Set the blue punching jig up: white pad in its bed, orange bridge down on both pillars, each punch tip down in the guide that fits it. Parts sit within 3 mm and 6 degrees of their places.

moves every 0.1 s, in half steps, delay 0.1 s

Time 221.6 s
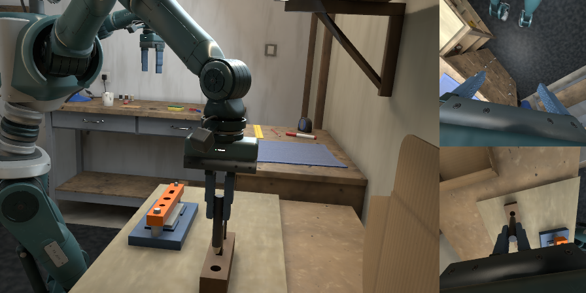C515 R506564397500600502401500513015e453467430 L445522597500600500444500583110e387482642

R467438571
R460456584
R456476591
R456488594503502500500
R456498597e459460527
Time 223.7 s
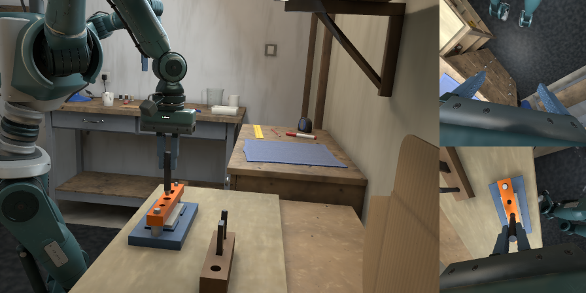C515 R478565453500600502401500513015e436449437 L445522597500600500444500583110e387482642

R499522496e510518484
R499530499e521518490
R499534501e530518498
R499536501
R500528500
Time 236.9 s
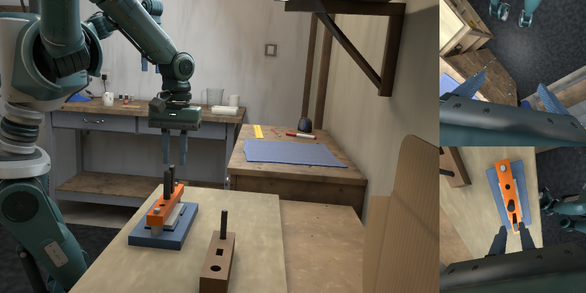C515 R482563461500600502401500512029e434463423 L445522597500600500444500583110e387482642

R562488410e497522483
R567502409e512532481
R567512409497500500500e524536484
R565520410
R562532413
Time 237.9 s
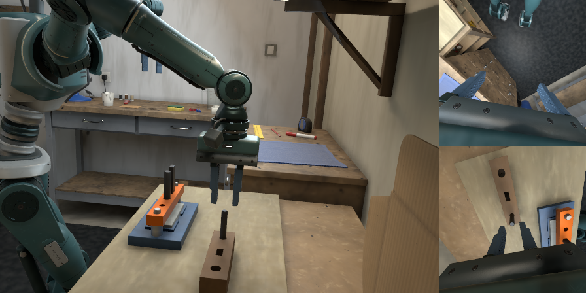C515 R511572422500600503401499512030e444481417 L445522597500600500444500583110e387482642

hold
R500502500
hold
hold
R500516503
R500530503
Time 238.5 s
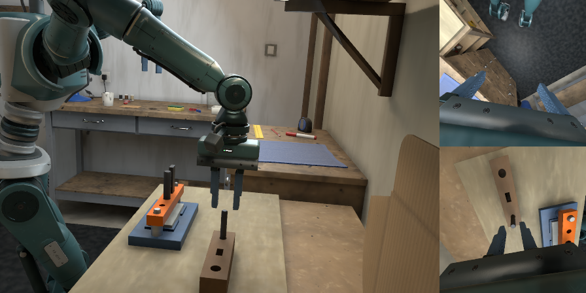C515 R511574422500600502401500512030e445482417 L445522597500600500444500583110e387482642

R500540503
R500540500
R500536500
R500528500
R500516500
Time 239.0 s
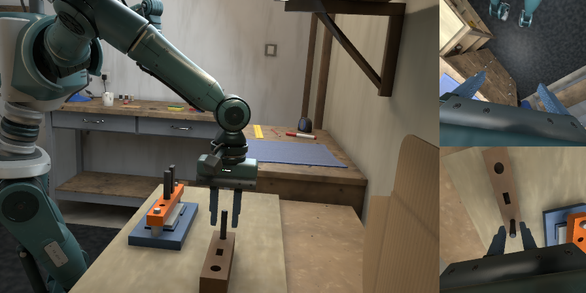C515 R511584423500600502401500513030e448487417 L445522597500600500445500583110e387482642

R500506500500498500500
hold
R500500500500500500470
hold
hold
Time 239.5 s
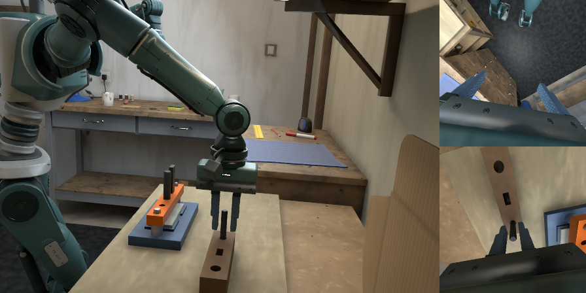C515 R511584423500600502401500512015e448487417 L445522597500600500444500583110e387482642

hold
hold
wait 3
R500478500
R500458500
R500444500
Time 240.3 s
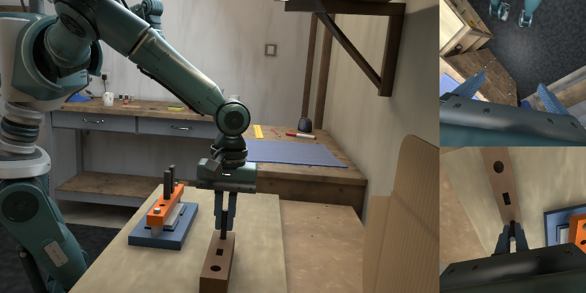C515 R511582423500600502401500512011e447485417 L445522597500600500444500583110e387482642

R497442500e477476497
R486440509
R468440519
R447446532
R430458543
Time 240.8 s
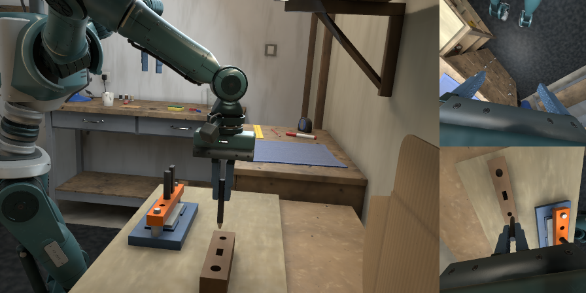C515 R506566425500600502401500512011e438474418 L445522597500600500445500583110e387482642

R419472549
R414482551501502501500e439454511
R416492552e445464511
R423504548
R443514536
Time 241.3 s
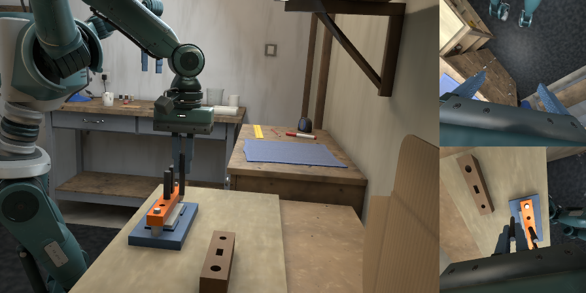C515 R484561438500600501401500513011e423462421 L445522597500600500444500583110e387482642

R465522522
R483518509
R494512503
hold
R501502501
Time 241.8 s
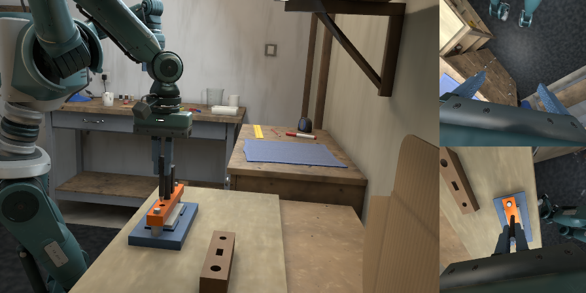C515 R477565442500600502401500513011e423461422 L445522597500600500445500583110e387482642

hold
R501500499
hold
hold
R501506501
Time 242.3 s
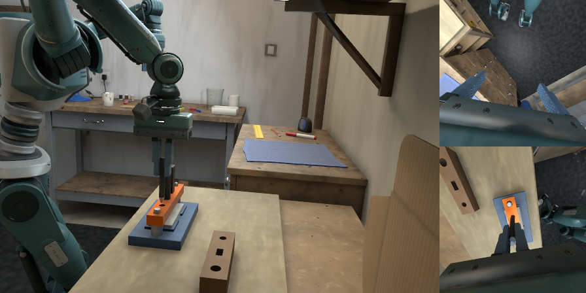C515 R477565442500600502401500512011e424461422 L445522597500600500444500583110e387482642

R500514503
R499524501
R499530501
R500534500
R500536497
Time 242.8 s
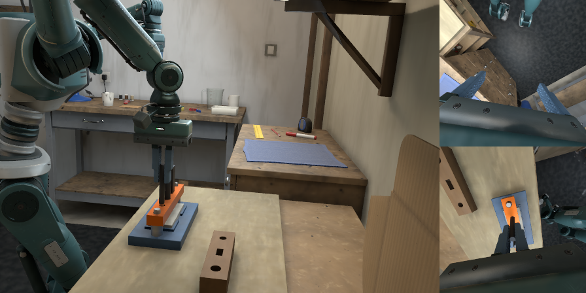C515 R477570443500600502401500512011e428463421 L445522597500600500444500583110e387482642

R499530496
R500520497
hold
hold
hold
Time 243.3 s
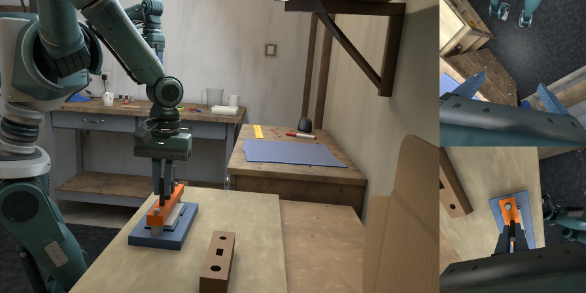C515 R477576443500600502401500512011e432465421 L445522597500600500444500583110e387482642

R499502496499500499513
hold
R500500497
hold
R500486500
R500466500
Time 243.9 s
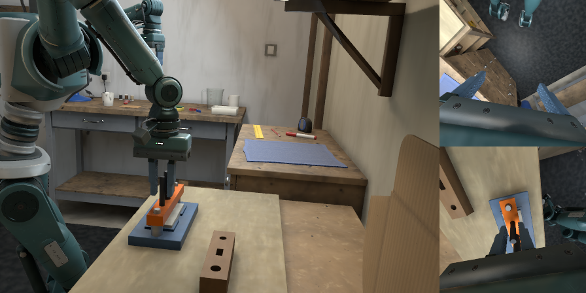C515 R477576442500600502401500513024e431464421 L445522597500600500444500583110e387482642

R500440500e455480503
R500420500
R501410499
R503410500501500501500e441492501
R501422501e445516485
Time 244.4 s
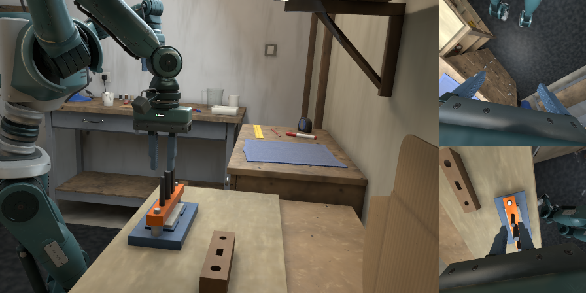C515 R477557442500600501401500512024e417459423 L445522597500600500444500583110e387482642

R500442500e459526479
R501466499e477520483
hold
R500498500
hold
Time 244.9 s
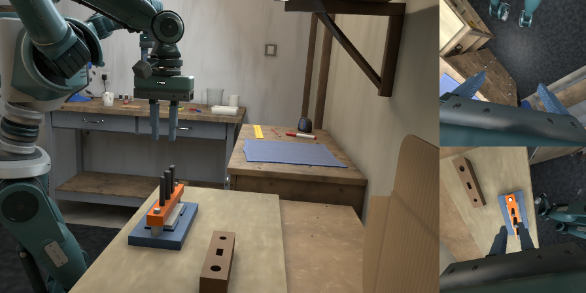C515 R477546442500600502401500512024e411463419 L445522597500600500445500583110e387482642

R500500500
hold
hold
hold
hold
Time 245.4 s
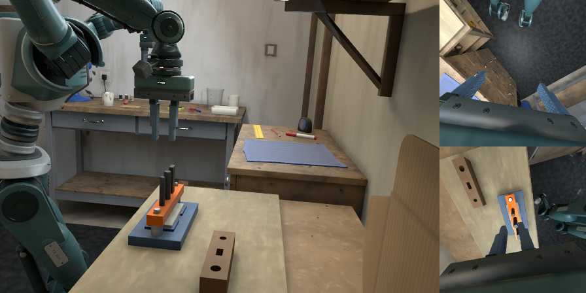C515 R477546442500600502401500512024e411463419 L445522597500600500444500583110e387482642

hold
hold
hold
hold
hold
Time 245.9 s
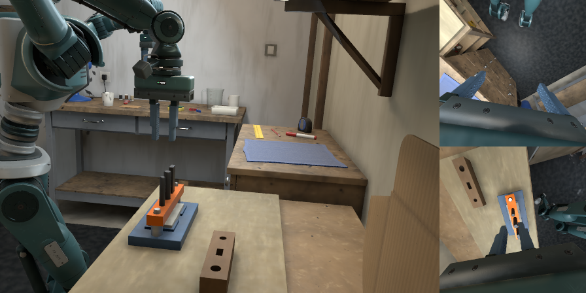C515 R477546442500600502401500512024e411463419 L445522597500600500444500583110e387482642

done
